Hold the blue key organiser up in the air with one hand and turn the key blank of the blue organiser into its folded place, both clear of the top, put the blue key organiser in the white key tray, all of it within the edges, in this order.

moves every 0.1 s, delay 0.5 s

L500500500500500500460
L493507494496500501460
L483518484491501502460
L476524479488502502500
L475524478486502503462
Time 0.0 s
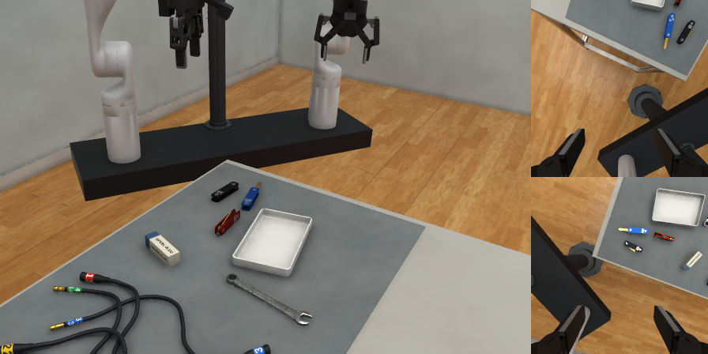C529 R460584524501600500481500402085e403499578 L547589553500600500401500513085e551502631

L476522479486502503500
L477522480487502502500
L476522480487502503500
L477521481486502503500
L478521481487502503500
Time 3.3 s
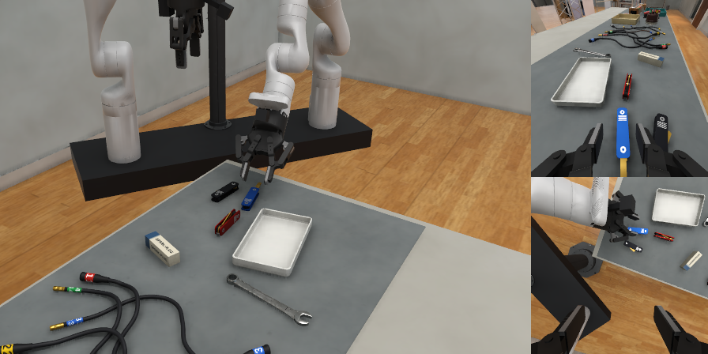C529 R460584524501600500481500402085e403499578 L496643500479562424404500527045e521525597

hold
hold
L500500501500500500460
L500500500500500500460
L500499500500500500460
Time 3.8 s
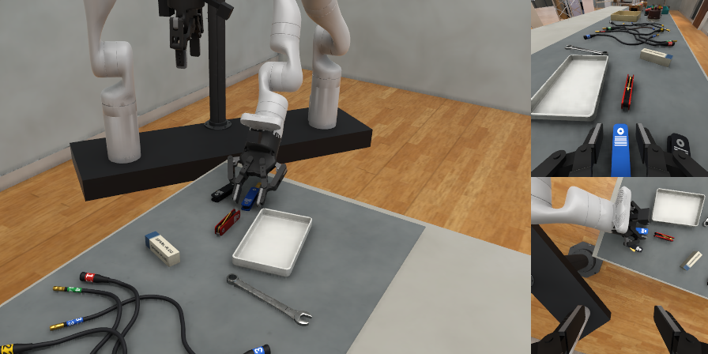C529 R460584524501600500481500402085e403499578 L493650492479561424404500527045e518532590

L500500500500500500460
L500500500500500500468
L500501500
hold
hold
hold
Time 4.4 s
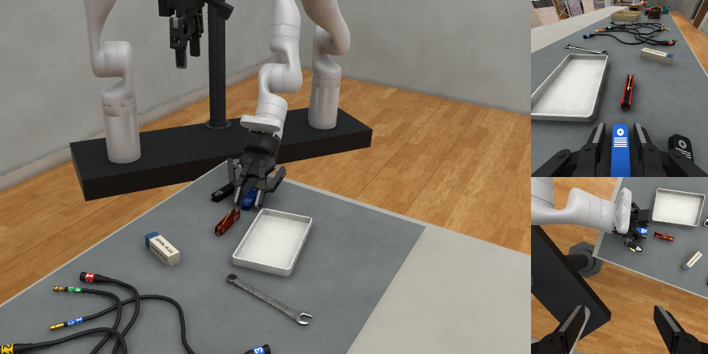C529 R460584524501600500481500402085e403499578 L493650493479561424404500527020e518532591

hold
R496507494506507494460 L499484500500498502500
R492514488511515488460 L499469499500496504500
R489517484513518486460 L496465495498490510500
R492515486513517485500 L496477495498484516500
R490517485513517485460 L495485495497481519500
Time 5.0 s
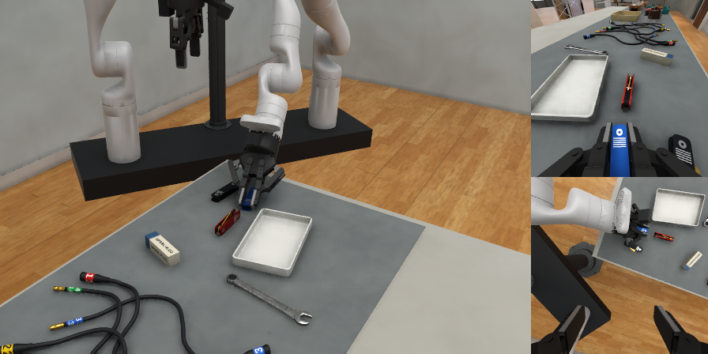C529 R461584524502600501480501402085e403499578 L493650493479561424403500526019e518532591

R490516486512517486460 L496486494496480519500
R491515485513518486460 L495489494496481519500
R491515485513518486460 L495491494497481519500
R490515485512517486462 L496491494497481518500
R491514487511516486500 L496491496497482517500e474507511
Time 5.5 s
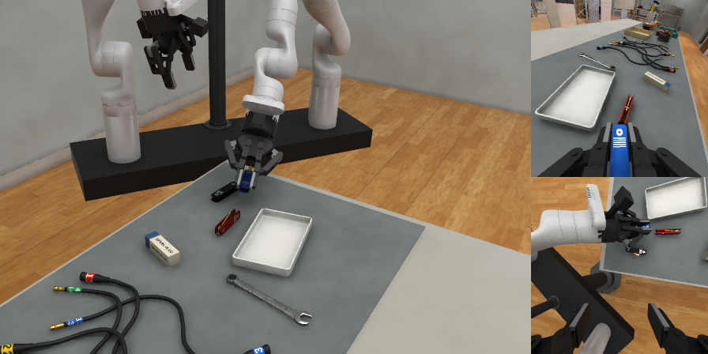C529 R455593516531593520454533417051e400500571 L491635490484553417404474501019e516527598

R492514487511515487500 L495492496497483516500
R492513488511514488500 L496492496497484515500
R492512488510513489500 L496492496498485515500
R492512488509513489500 L496493496498485515500
R493512488509513489500 L496492496498485514500e488506504
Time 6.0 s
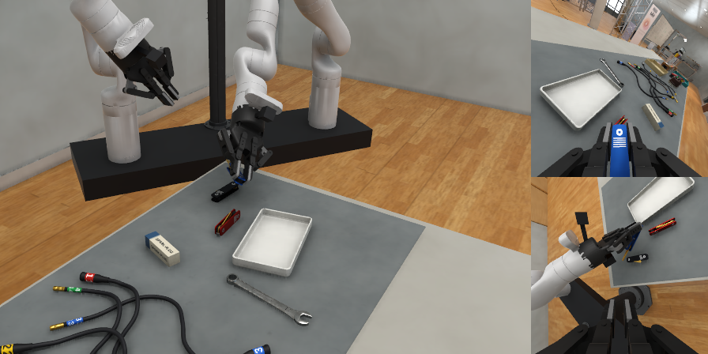C529 R450601508561576525444563446000e393503558 L489630488498545411424441473019e505529602

R493512488511514489500 L496493496497485515500e500504495
R493512487511515488500 L495492496497483516500e511502487
R493513486511516487500 L497492495498482517500e510504485
R495511485512517486500 L497491495498482519500e503505491
R501509485512517486500 L497491495497481519500e498507493
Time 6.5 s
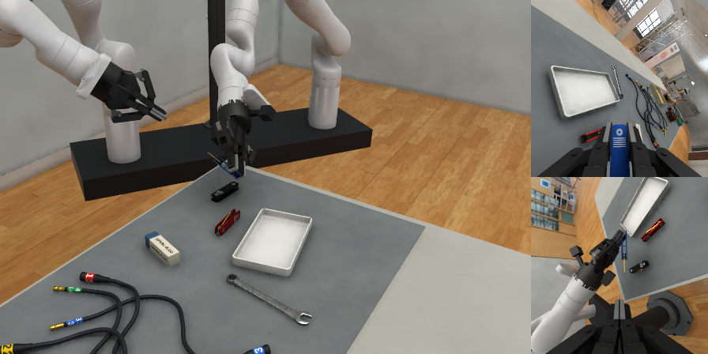C529 R446608501581556519449582474000e382510546 L487626485512541410455421458019e496533605

R508505486512517486500 L495491495497481519500
R518499488512517486500 L495491495497481519500
R526495488512517487500e488513490 L497491495497481519500
R524494492509513490500e489510494 L497493497498486515500
R511497497504506496500e493504499 L498496498499493506500
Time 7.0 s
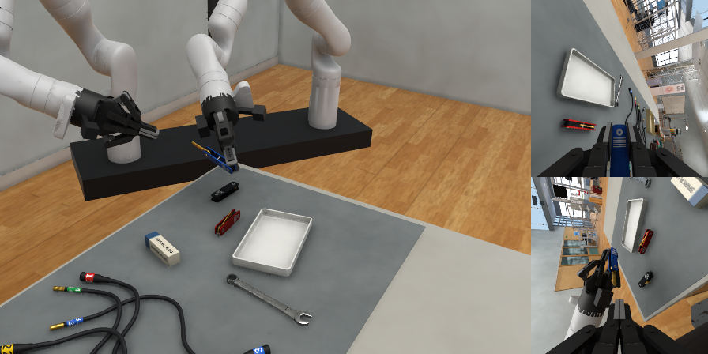C529 R445614493595531501469595508000e368521534 L484621483528543414501411455019e499535600

hold
R500499501500500500500 L499500500500501500500
hold
hold
hold
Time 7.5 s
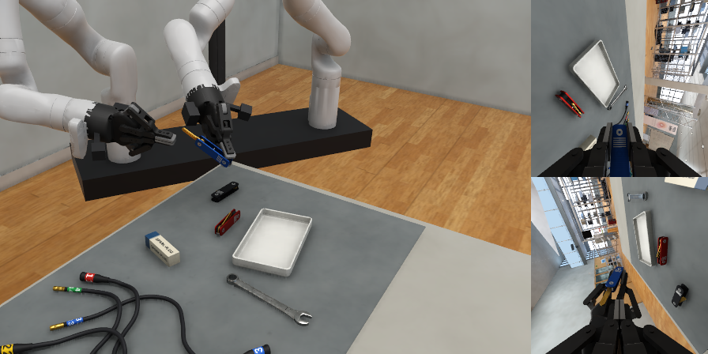C529 R454613488598515484489595528000e362528529 L483618481537548421533413463019e498540596

hold
hold
R508496498500500501500
R514492496500501503500
R513489495502500507500e529476514
R505486494505499510500e539469521
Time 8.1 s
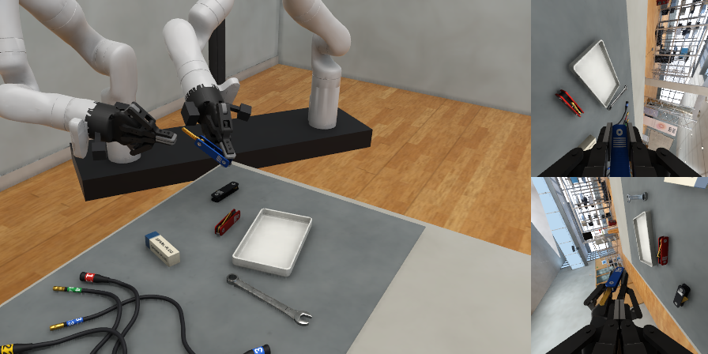C529 R454612489598515484490595528000e362528529 L483618481537548421533413462019e498539596

R506484494506497511500e542471523
R509485492506497511500e540477520
R513487490506498511500e537483516
R516489489506498512500e534487512
R519494489506497512500e529492507
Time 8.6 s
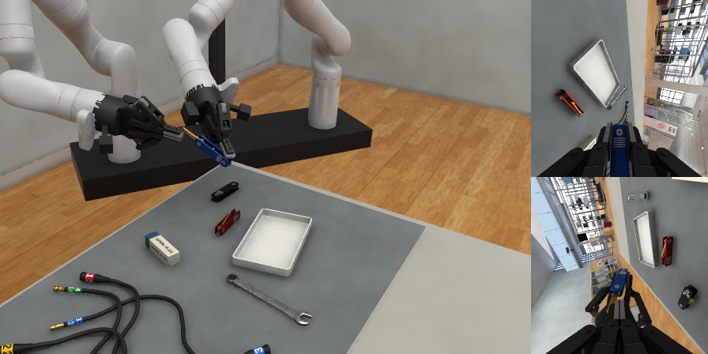C529 R458608487596525486480593531000e373519535 L483618481537548421533413463019e498540596

R520499489506497512500
R519504490506498511500
R517506492505498511500
R514509494506498512500
R512511496506498512500
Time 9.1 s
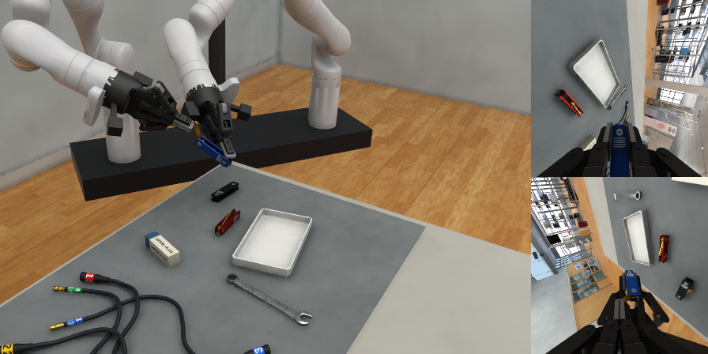C529 R467601481587549496457580541000e392510542 L483618481537548421533413463019e498539596

R509512497506497511500
R507511499505497510500
R505510500505498510500
R504508501504498509500
R502507500503499505500
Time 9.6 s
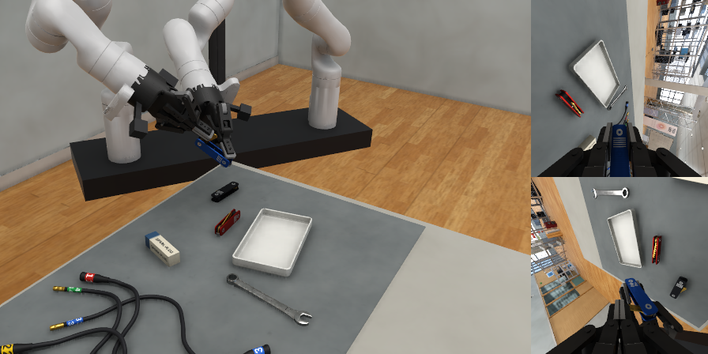C529 R475606477575566506439564547000e403511539 L483618481537548421533413463019e498540596

R500505501
hold
hold
hold
R498487495
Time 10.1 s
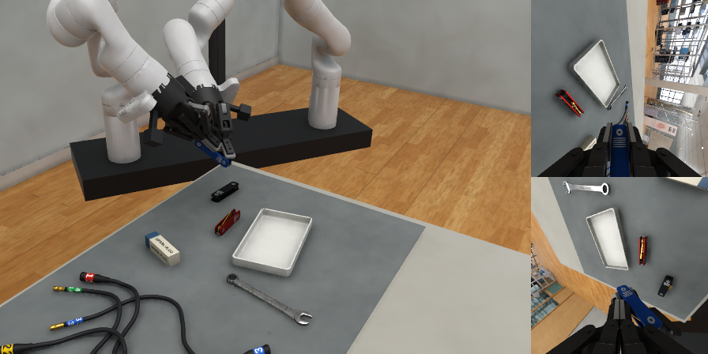C529 R477610477564575514429551550000e410514534 L483618481537549421533413462019e498540596

R495473489 L501499499500500499500
R485469485 L506505495505505493500e511502489
R475476486 L511510490509510486500e521503481
R469480486500500500500 L515510486510511484500
R469480487 L513509487510512485500
R472482488500500500500 L512509488510512485500
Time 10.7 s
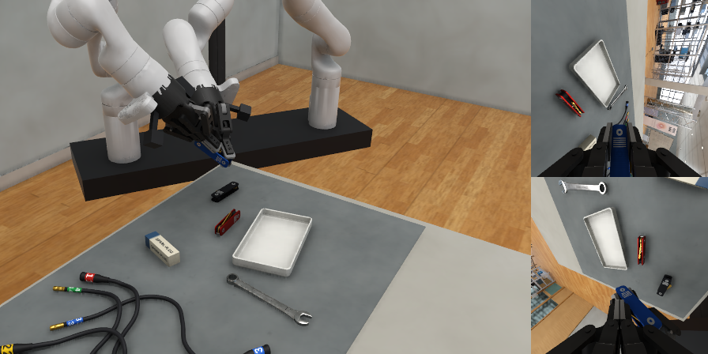C529 R476604475564575514430551550000e409514535 L483617481537548421533413463019e498539596

R484491493 L514509487509511485500
R495498498 L513509488509511485500
L512508489509511485500
R500500500 L512507489509510485500
L512508488509510486500
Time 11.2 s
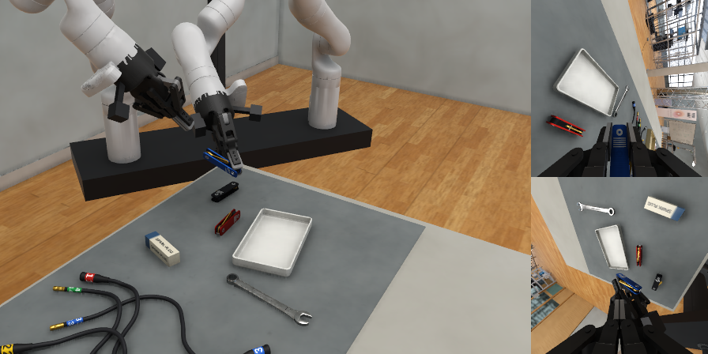C529 R462593468564576513429551549000e404515533 L489621475535552422501417445019e507541588

L512508488509511486500
L512507489509511486500
L512507489509510486500
L511507489508510486500
L511507489508510487500
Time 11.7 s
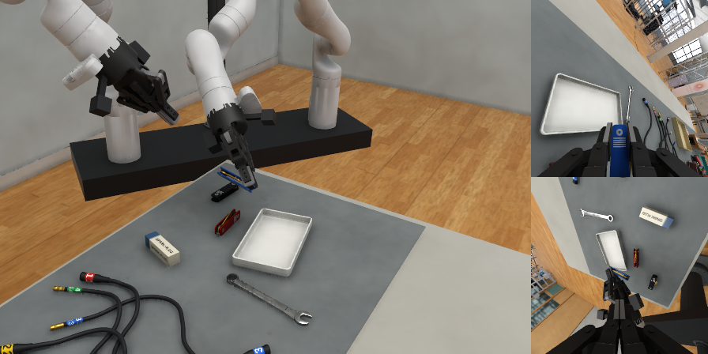C529 R459592467564576514429551550000e403515533 L497627468535556425463435434019e512545582

L511508489509510487500
L512507489508510486500
L511507489508510486500e513514487
L511511489509511486500e515518484
L514518488509511485500
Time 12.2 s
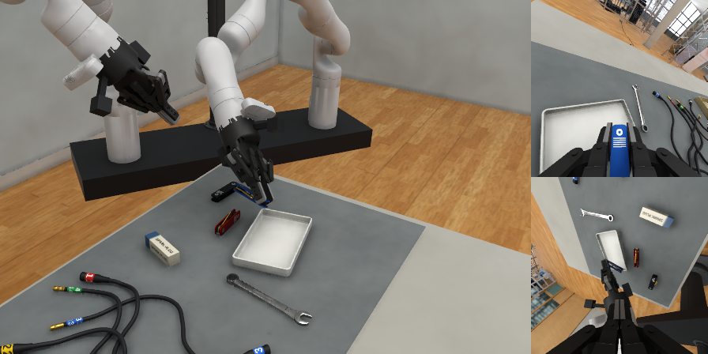C529 R459592467564576514429551549000e403515533 L503630462536559428437458434019e517550576

L511525490507509488500
L505528495504505494500
L501524498
L500518500
L499511500
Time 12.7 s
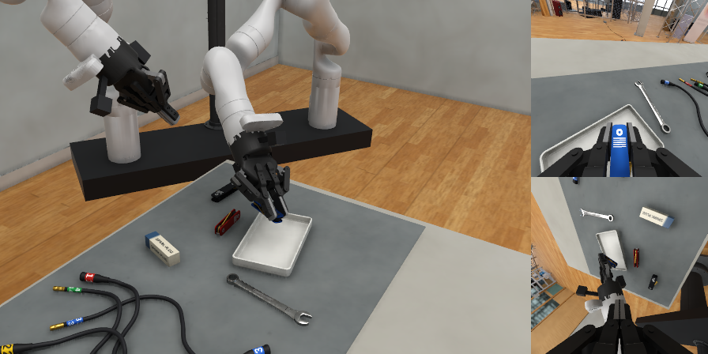C529 R459592467564576514429551549000e403515533 L509635456539561431418489444019e522559569

L499504500
hold
hold
R500500500500500500524 L500500500500500499519
hold
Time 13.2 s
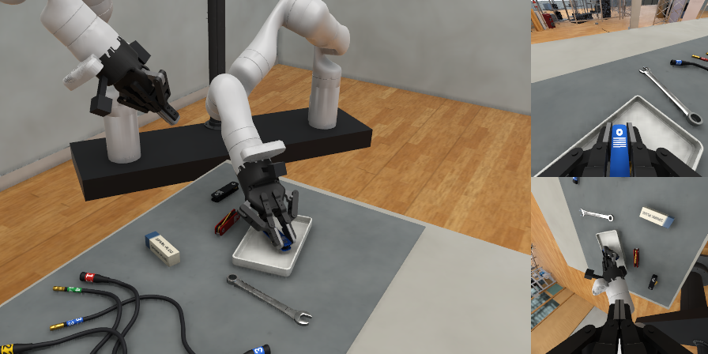C529 R459592467564576514429551549000e403515533 L511649454539561432414499450019e522566566

hold
hold
hold
hold
hold
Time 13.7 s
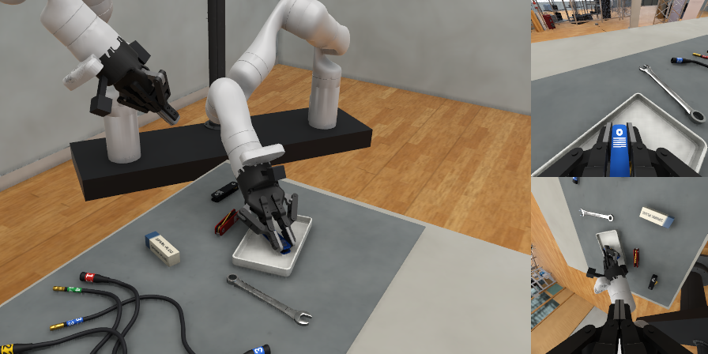C529 R459592467564576514429551549000e403515533 L511649454540561432414500450019e521567566

hold
L500496501
L498488504
L496479507
L493473510
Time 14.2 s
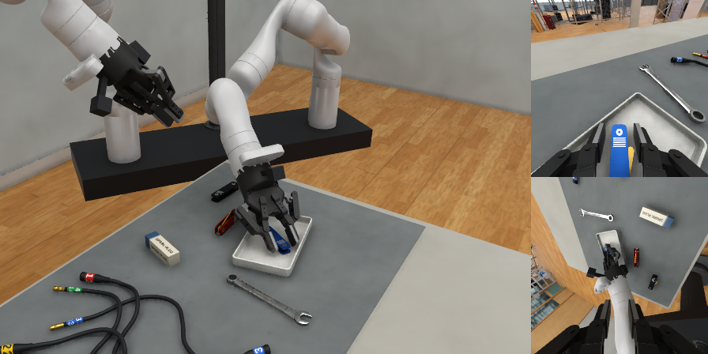C529 R459592467564576514429551549024e403515533 L511649454540561432414500450038e521567566

L492470514
L491467516
L490465517
L490465517
L492472514
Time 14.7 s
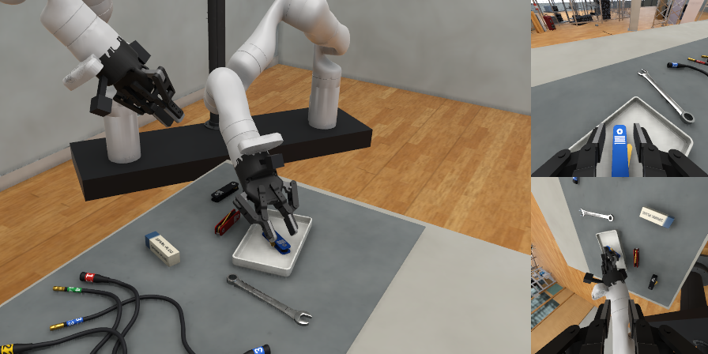C529 R459592467564576514429551549024e403515533 L509639457540561432414500450038e522560569

L497487507
L501499501
hold
hold
hold
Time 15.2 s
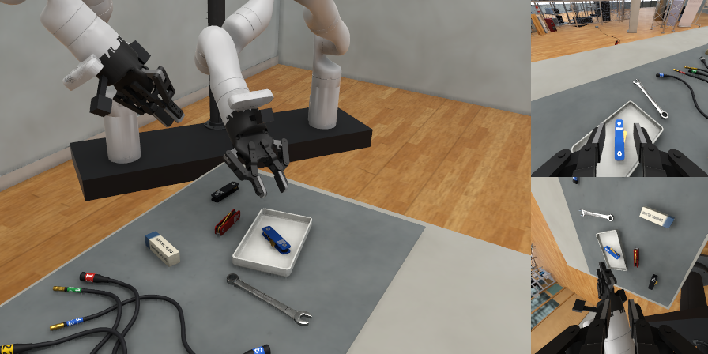C529 R459592467564576514429551549024e403515533 L504622465539561431413499450038e522547576

hold
hold
hold
hold
hold
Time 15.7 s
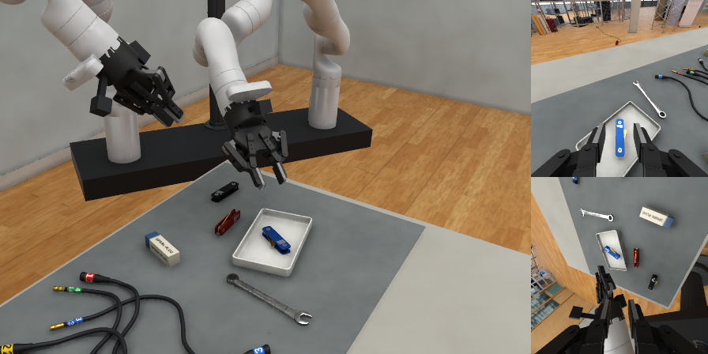C529 R459592467564576514429551549024e403515533 L505622466540561432414500450038e522547576

hold
hold
hold
hold
hold
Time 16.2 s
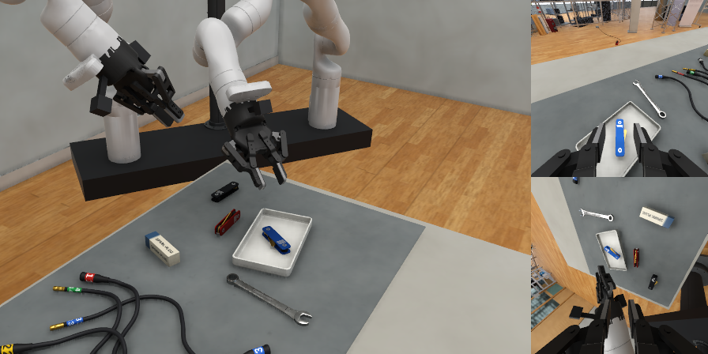C529 R459592467564576514429551549024e403515533 L505622466540561432414500450038e522547576

hold
hold
hold
hold
hold
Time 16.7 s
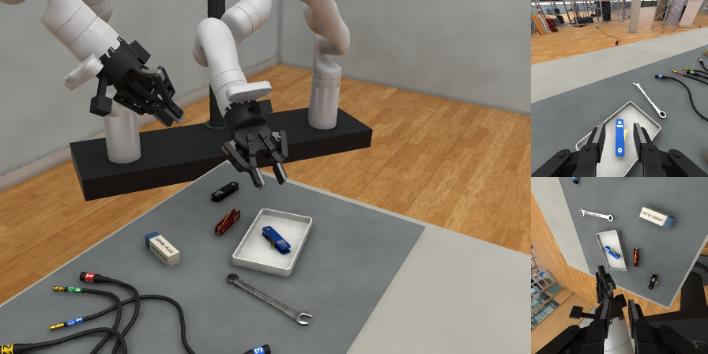C529 R459592467564576514429551549024e403515533 L505622466540561432414500450038e522547576

done
